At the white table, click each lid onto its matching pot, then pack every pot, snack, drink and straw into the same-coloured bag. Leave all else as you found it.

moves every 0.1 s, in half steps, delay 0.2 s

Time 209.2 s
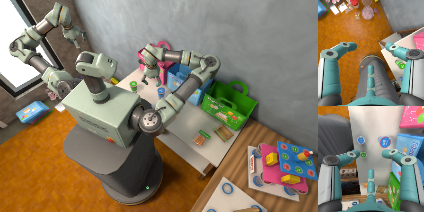C555 R493696431500599514594496533056t500464647i531518647m469518647e560639401 L377666487494595530565481574071t500544646i538478647m462478646e325641438

R480636483489500499500
R481622485489500499500e477596520
R485608486492500499500
R488586489493500501500
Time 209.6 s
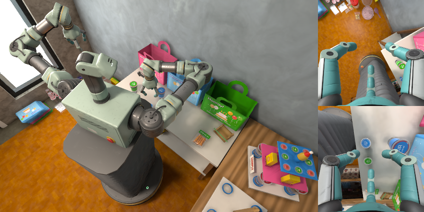C555 R489720428500600506594498533056t500464647i531518647m469518647e556655406 L376666487494595530565481574071t500544646i538478647m462478646e325641438

R491566489494500500500
R495538494
hold
hold
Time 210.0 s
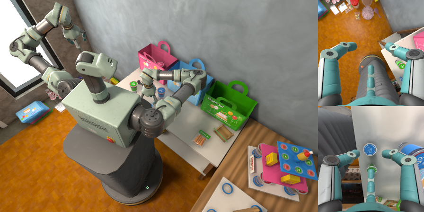C555 R487736427500600501594500533056t500464647i531518647m469518647e554667408 L377666487494595530565481574071t500544646i538478647m462478646e325641438

hold
R500498497
hold
R500512497
R500534497
R500554497
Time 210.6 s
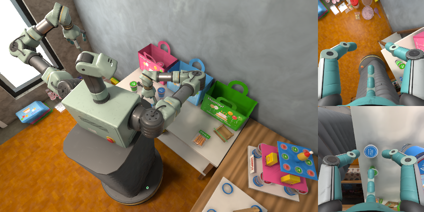C555 R486738426500600500594500533056t500464647i531518647m469518647e553669408 L377666487494595530565481574071t500544646i538478647m462478646e325641438

R500564497
R502558496
R502548496
R502532499t500509500i492495500m507496500
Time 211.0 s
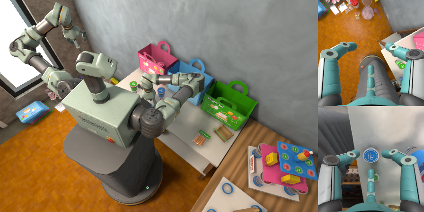C555 R486746426500600500594500533056t500464647i531518647m469518647e552674408 L377666487494595530565481574071t500544646i538478647m462478646e325641438

R500518497t500513500i489494500m511494500
Rt500507500i495497500m505497500
Rt500505498i494496498m506496498
Rt500503500i497498500m503498500
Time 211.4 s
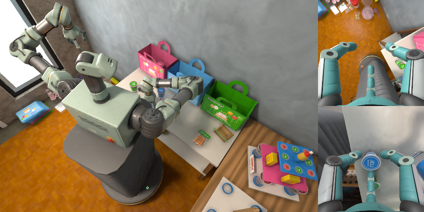C555 R486753426500600500594500533043t500471647i525515647m474515647e552678407 L377666487494595530565481574071t500544646i538478647m462478646e325641438

R502498499t500504499i496498499m503498499
Rt500504499i495497498m505497498
hold
R502492499t500504499i495497498m505497498
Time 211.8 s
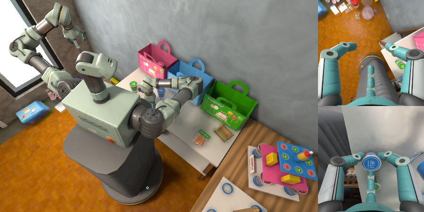C555 R486753426500600500594500533032t500476647i521512647m479512646e552678407 L377666487494595530565481574071t500544646i538478647m462478646e325641438

R504466502500502500500
R509434508500504500500
R525402523500510500500
R541384541500516500500
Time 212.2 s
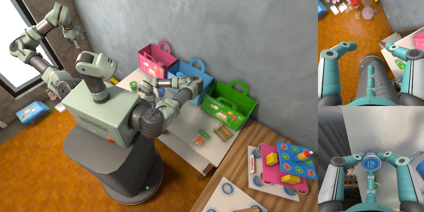C555 R486752426500600500594500533030t500477646i520511646m479512646e552677407 L377666487494595530565481574071t500544646i538478647m462478646e325641438

R557378556500524500500
R568378568500528500500e534422478
R573384574500530500500
R576386577500530500500
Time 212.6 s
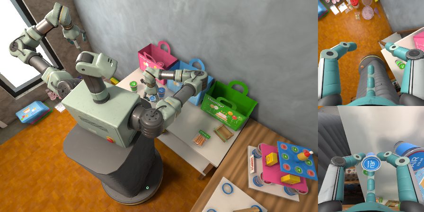C555 R492735432500600500597500525030t500478646i520512646m479512646e556665406 L376666487494595530565481574071t500544646i538478647m462478646e325641438

R577388579500532500500
R580390579501532502500
R580392579501532502500
R583394579500532500500
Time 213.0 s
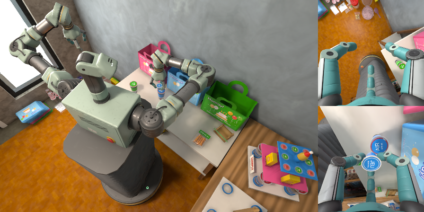C555 R504716445500600499600500508030t500478646i520512646m479512646e560653403 L377666487494595530565481574071t500544646i538478647m462478646e325641438

R587396578502532499500
R591400577502534499500
R602416570502534499500
R611436562502532499500
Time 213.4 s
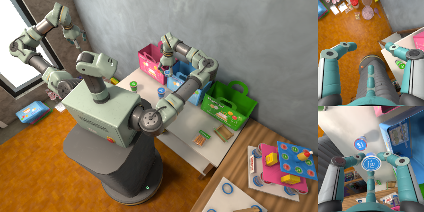C555 R518699458500600499599500490030t500478646i520512646m479512646e560641401 L377666487494595530565481574071t500544646i538478647m462478646e325641438

R610476547502528499500
R599512530502522499500
R567540516502514499500
R539548505502508499500
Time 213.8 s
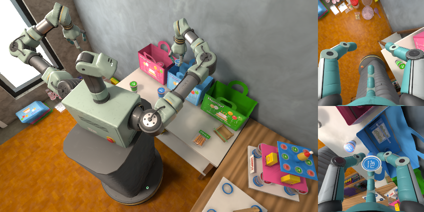C555 R538688470500600500595500470030t500478646i520512646m479512646e557635402 L376666487494595530565481574071t500544646i538478647m462478646e325641438

R516534500
R506518498
Ri495498499m505498499
hold
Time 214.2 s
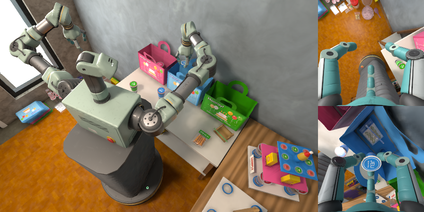C555 R544695472500600500594500465030t500478646i520512646m479512646e558638402 L377666487494595530565481574071t500544646i538478647m462478646e325641438

hold
hold
R506532492
R511568488
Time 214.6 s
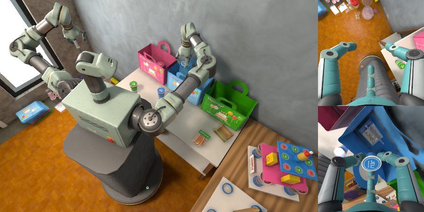C555 R544696472500600500594500465030t500478646i520512646m480512646e558639402 L376666487494595530565481574071t500544646i538478647m462478646e325641438

R512610487
R512634489e516596500
R508646493e507602505
R503644495
